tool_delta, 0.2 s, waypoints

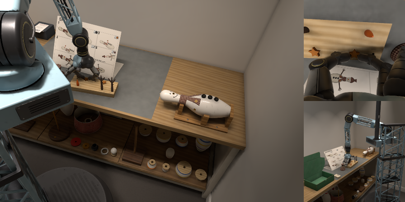R -305 928 1060, 0 100 0, -99 0 15, 19, tips 0 -23 158, 30 125 157, 0 19 160, -30 125 157. Base. Camera 961, 7 71 70, 100 -10 0

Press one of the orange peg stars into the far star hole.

R500501502500500500492t500504500i500500500m500495500 B500500500
